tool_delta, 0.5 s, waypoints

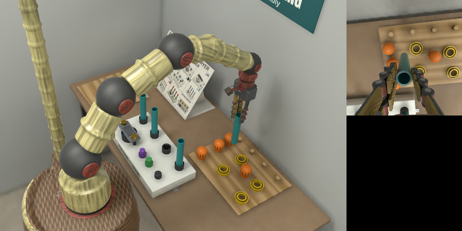R 326 1139 1214, 0 100 0, 47 0 -88, 28. Base. Camera 2144, 3 69 73, 100 -4 0

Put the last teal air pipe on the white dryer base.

R322423478500499500496 B500500500
